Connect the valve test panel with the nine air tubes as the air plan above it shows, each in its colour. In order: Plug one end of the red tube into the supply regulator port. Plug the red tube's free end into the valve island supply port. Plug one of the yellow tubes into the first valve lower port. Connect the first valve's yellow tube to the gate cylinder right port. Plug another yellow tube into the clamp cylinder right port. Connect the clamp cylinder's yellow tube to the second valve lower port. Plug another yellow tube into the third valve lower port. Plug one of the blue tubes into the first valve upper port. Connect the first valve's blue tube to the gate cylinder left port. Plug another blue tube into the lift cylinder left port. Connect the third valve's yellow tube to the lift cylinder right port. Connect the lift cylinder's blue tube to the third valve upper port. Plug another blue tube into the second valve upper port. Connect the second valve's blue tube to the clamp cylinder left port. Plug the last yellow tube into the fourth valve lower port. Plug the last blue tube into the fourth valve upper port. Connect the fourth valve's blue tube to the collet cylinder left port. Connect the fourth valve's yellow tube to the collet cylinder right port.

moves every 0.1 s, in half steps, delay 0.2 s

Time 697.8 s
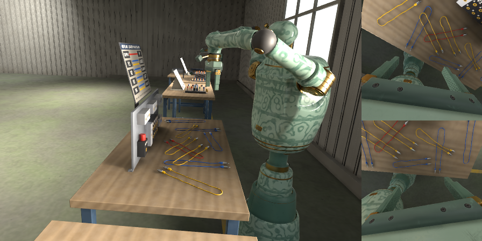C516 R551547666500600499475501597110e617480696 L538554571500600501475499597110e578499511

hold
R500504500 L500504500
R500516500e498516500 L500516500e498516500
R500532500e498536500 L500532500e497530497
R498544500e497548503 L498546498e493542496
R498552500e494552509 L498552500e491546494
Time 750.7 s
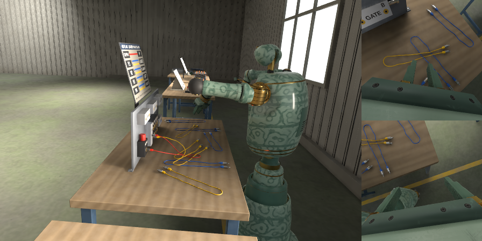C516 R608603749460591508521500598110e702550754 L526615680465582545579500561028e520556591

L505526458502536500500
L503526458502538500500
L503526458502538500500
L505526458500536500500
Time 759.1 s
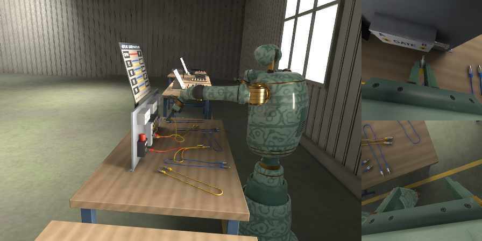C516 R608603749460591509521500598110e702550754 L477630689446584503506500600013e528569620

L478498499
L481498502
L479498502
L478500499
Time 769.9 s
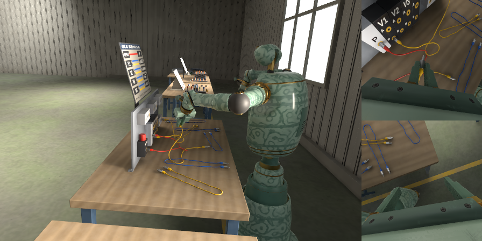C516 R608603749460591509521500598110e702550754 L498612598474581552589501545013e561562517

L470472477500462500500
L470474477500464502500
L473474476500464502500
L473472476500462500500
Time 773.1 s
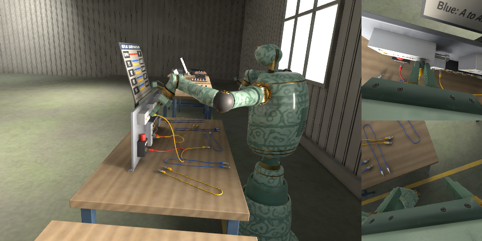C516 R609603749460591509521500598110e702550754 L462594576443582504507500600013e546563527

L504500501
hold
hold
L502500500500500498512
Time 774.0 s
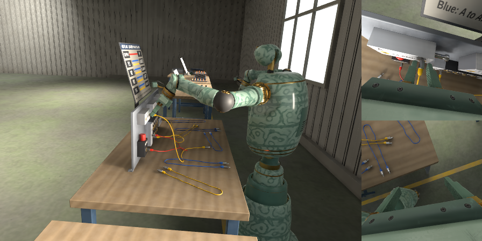C516 R608603749460591509521500598110e702550754 L462594577442582504506500600025e547563527

L523478499
L533466497
L544462497500506500500
L549468499500514500500
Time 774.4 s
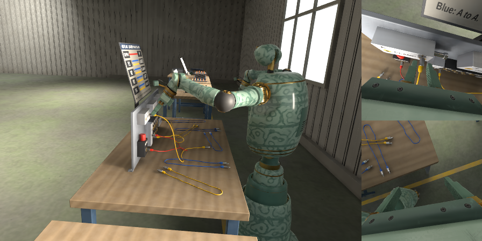C516 R608603749460591509521500598110e702550754 L465591576442582504506500600025e548562526

L555478500500522500496
L559488501500532500500e546498469
L562494499500538500496e554502469
L564494500500538498500e553504471
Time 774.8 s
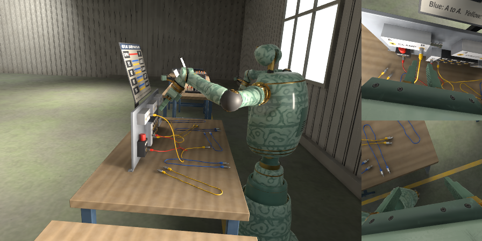C516 R608603749460591509521500598110e702550754 L474585576442581508513500599025e555560520

L563496501500538498496
L563496501500540500500
L564496500500540498497
L564496500500538498500
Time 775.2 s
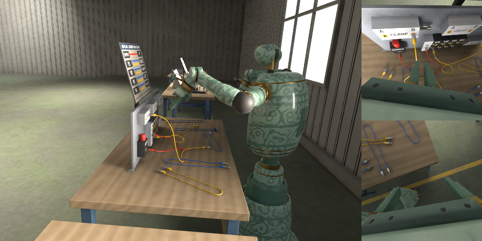C516 R608603749460591509521500598110e702550754 L489583576447581525543500590013e567561514

L563496501500538500500
L563498503500540498500e537518490
L556506508500540498500
L545518518500540498500
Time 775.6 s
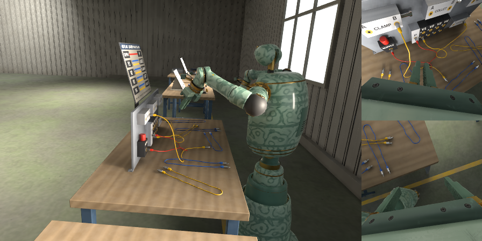C516 R608603749460591509521500598110e702550754 L503582577456581539567501574009e578562510

L537530527500538498503
L532538534500538500503
L529542537500538500495
L527544537500538500500
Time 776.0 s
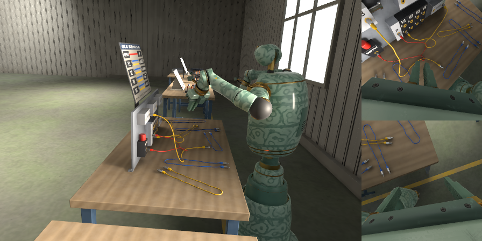C516 R608603749460591509521500598110e702550754 L514586580470581550586500551012e582565509

L527544535500538500500e480512506
L527542535500538498500
L527542535500538498500
L527544535500538500500
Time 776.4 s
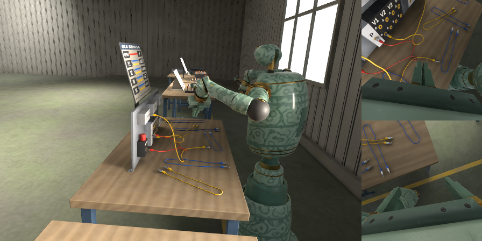C516 R608603749460591509521500598110e702550754 L520596588486582556597500524004e580567510

L527544535500538500500
L528542533500538500500
L528542533500538500500
L528542533500538500500
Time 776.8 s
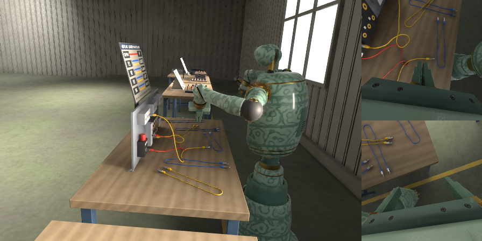C516 R608603749460591509521500598110e702550754 L525606596503582558600500495004e573567512

L526542532500536500500
L526542532500536500500
L526542532500538500500
L526544530500538500500
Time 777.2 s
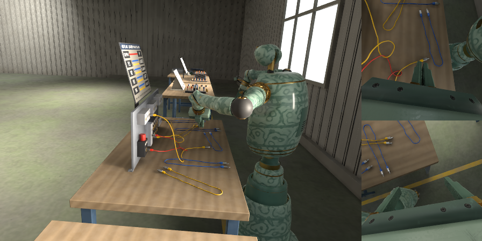C516 R608603749460591509521500598110e702550754 L531616604520582554594500466004e563566516

L525544528500536500500
L524546524500536500500
L517548514500536500500
L511550505500536500500
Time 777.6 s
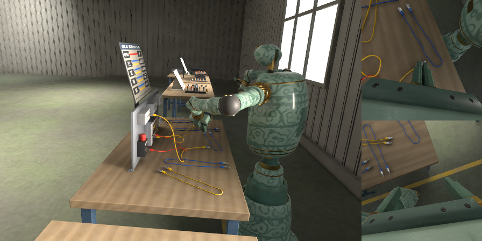C516 R608603749460591509521500598110e702550754 L537626611535582546580499440004e551565523

L504542499500530500500
L502530498500520500500
L502518498500510500500e487496512
hold
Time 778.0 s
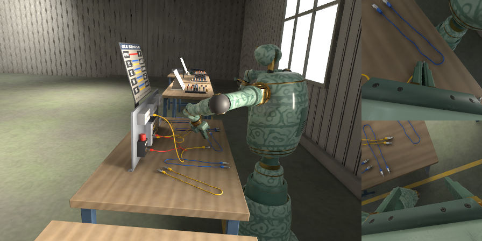C516 R608603749460591509521500598110e702550754 L540636613546581535562499421004e542567531

hold
hold
L500504500500500500507
L500510500500500500520
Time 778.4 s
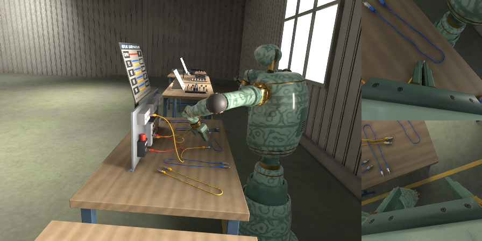C516 R608603749460591509521500598110e702550754 L540638613548581533558499419004e541566533

L500516500
L502520500500500500511
L502524500
L500524500
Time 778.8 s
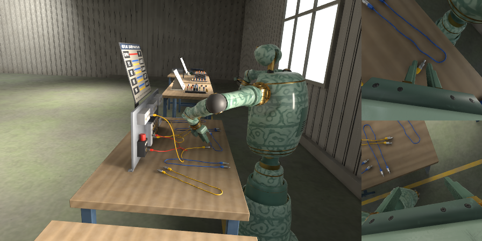C516 R608603749460591509521500598110e702550754 L540641613548581533558499419035e540567534

L500528500
L502530500
L502524500502498500500
L500516500502498500503
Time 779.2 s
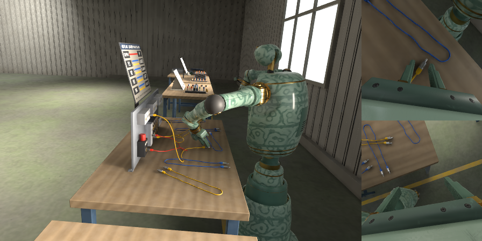C516 R608603749460591509521500598110e702550754 L540647613548581533558499419035e538568535

L500508498500500500500
hold
hold
hold
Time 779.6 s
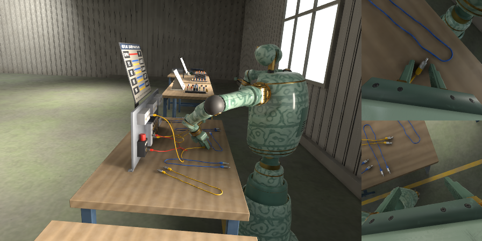C516 R609603749460591509521500598110e702550754 L540650613548581534558500419037e538569536

hold
hold
L498506502498500502463
hold
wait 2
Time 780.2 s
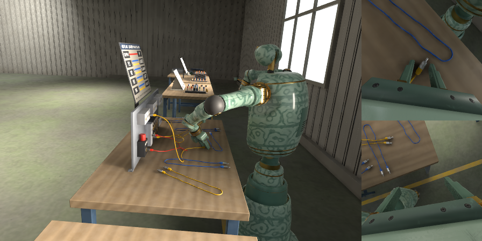C516 R608603749460591509521500598110e702550754 L540650613548581534558500419037e538569536

L501502496
L497494493
L490480490
L483464486
